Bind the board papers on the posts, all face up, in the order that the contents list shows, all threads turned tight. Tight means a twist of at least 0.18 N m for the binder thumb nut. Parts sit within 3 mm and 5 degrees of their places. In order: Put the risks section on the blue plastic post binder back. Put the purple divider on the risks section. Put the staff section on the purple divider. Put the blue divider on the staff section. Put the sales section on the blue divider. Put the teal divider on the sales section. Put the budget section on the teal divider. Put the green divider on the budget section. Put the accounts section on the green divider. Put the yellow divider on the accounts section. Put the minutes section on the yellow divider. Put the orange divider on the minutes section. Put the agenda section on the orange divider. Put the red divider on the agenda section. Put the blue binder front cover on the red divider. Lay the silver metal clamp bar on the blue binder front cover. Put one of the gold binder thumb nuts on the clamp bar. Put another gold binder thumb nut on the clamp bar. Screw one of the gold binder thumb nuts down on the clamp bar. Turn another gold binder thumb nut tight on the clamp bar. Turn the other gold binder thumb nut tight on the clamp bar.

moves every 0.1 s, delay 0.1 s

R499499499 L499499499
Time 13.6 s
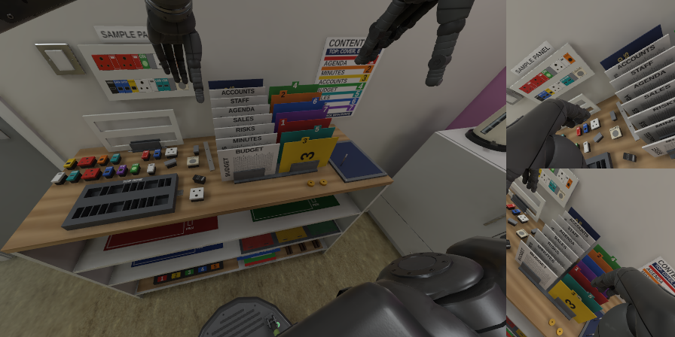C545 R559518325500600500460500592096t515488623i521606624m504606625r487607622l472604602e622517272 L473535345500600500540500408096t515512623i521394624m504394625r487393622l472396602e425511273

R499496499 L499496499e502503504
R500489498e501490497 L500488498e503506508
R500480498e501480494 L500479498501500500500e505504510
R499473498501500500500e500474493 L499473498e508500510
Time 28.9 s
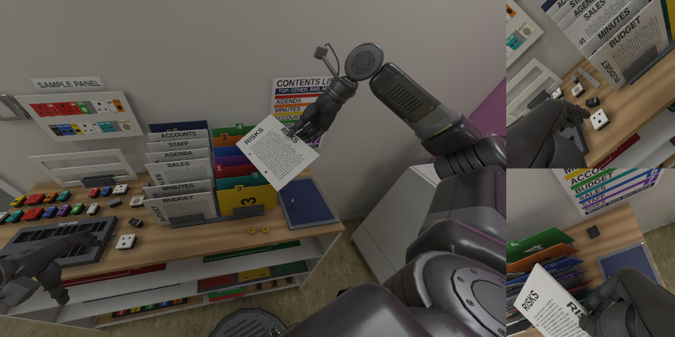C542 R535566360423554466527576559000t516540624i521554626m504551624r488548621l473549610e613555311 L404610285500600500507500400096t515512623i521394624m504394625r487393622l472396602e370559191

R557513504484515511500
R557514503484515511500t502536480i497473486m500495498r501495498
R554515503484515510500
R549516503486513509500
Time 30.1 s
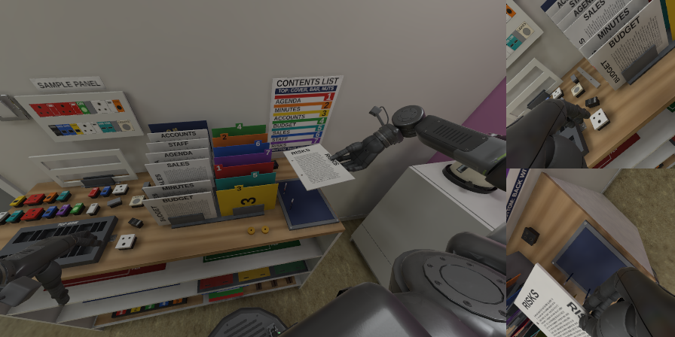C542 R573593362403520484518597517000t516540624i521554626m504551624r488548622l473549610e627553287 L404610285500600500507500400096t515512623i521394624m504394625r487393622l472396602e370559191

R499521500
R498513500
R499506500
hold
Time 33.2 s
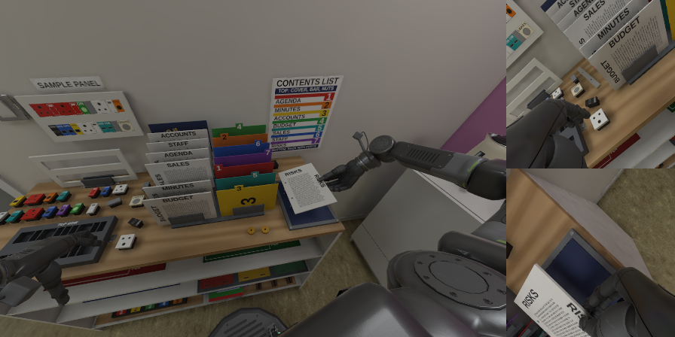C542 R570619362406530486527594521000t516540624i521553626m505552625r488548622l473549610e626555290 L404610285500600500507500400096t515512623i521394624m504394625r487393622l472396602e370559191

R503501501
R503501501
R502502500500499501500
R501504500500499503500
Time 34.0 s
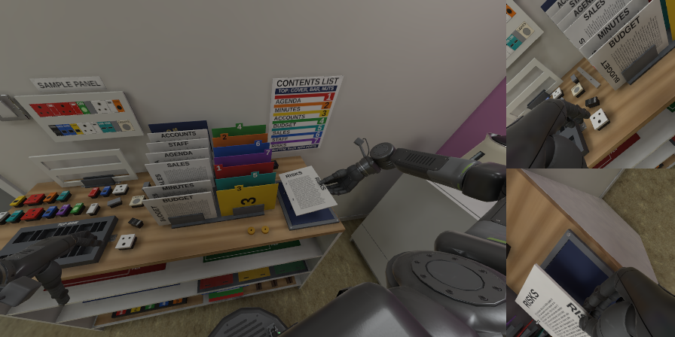C542 R571623363403522486518596521000t516540624i521553626m505552626r488548622l473549610e625557292 L404610286500600500507500400096t515512623i521394624m504394625r487393622l472396602e370559191

R499513500500500506500
R499511500
R499506500500500501500
R499502500 L499500500
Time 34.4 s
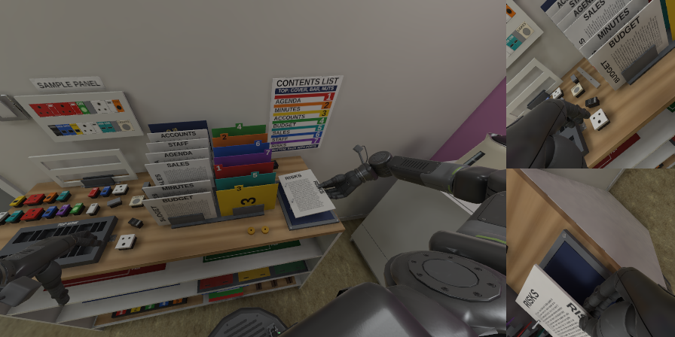C542 R572628363402515486512597520000t516540624i521553626m505552626r489548622l473549610e624559295 L404610285500600500507500400096t515512623i521394624m504394625r487393622l472396602e370559191

hold
hold
R499500500
R499502500
R499505500500501499500m500497498r500494496
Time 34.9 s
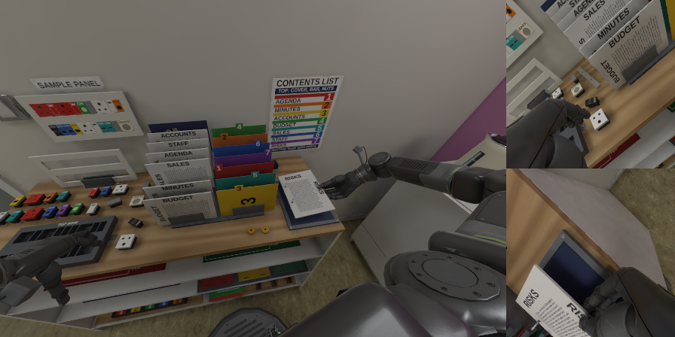C542 R572629363402515485512597520000t516540624i521553626m505552626r489548622l473549610e623560295 L404610286500600500507500400096t515512623i521394624m504394625r487393622l472396602e370559191

R498507500501501497500
R497506499501501494500
R497505499502500491500t500528486i498479490m500498499r501495498
R497502500502500492500t500510497i499493498m500499500r501498499
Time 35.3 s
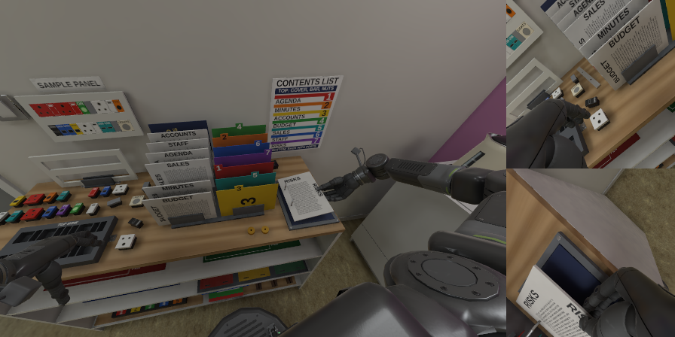C542 R571632362403520487517596521000t515540624i521553626m505552625r487548621l473549610e623560295 L404610286500600500507500400096t515512623i521394624m504394625r487393622l472396602e370559191

R498500500501500495500t500499500i500501500m500501500r501500500
R499499500t500499500i501501500m500501500r500501500l500502500
R499499500500500499500t500499500i500502500m500502500r500502500l500503500
Rt500499500m500503500r500503500l500504500
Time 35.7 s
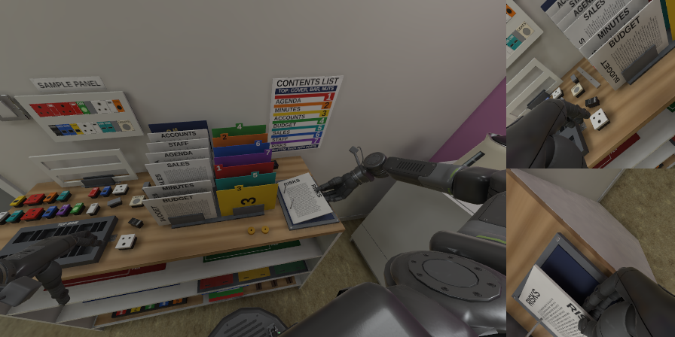C542 R571633362404527487523595522002t516537624i521555626m504553625r487549622l473550610e624559294 L404610286500600500507500400096t515512623i521394624m504394625r487393622l472396602e370559191

Rt500495500i500506499m500507500r500507500l500506500
Ri500507499r500508500l500509500
Rt499497500i500506498r500509500l498510500
Rl500506500
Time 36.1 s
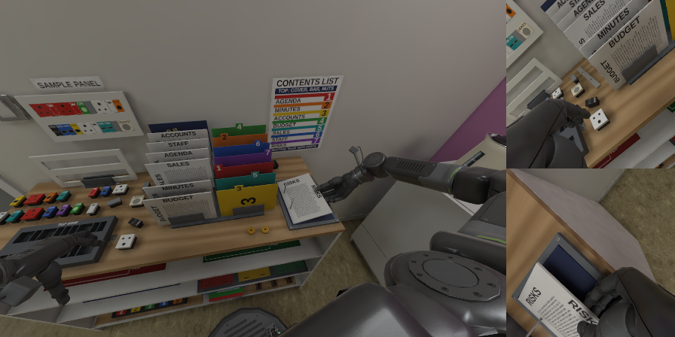C542 R571633362405527487524595522013t516533624i521562626m504560625r487557621l473558609e624559294 L404610286500600500507500400096t515512623i521394624m504394625r487393622l472396602e370559191

Rl500504500
R501500501i500498501
R502500501i500497501m499501500l500501500
R506501501
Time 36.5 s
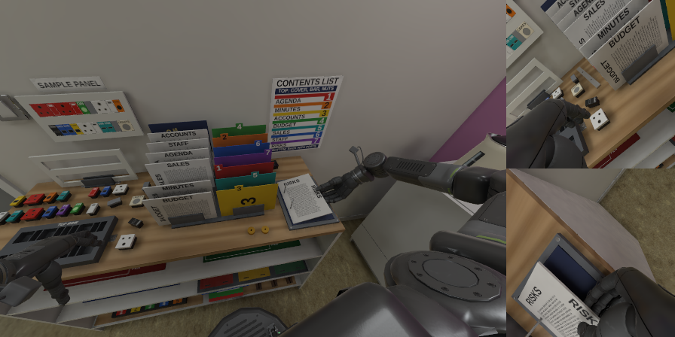C542 R571633363405527487524595523014t515532624i521563625m504560625r487561621l472564609e624559294 L404610286500600500507500400096t515512623i521394624m504394625r487393622l472396602e370559191

R510502501
R513502502
R514501503i500498500
R514496503
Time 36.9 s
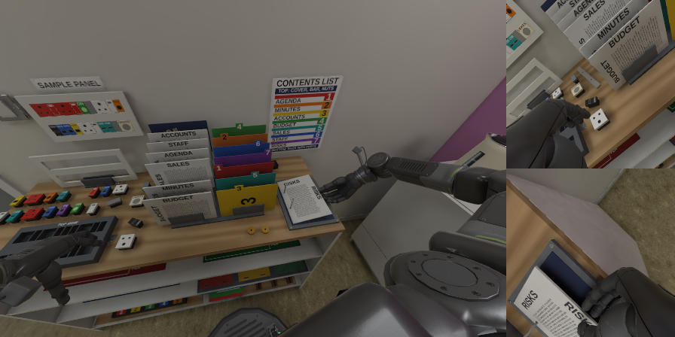C542 R575634363405527487524595522014t515532624i521561626m503561625r487561621l472564609e624559294 L404610286500600500507500400096t515512623i521394624m504394625r487393622l472396602e370559191

R512489502
R507481502501499499500i500501500
R501474502502498498500i500501500
R491470502505496496500
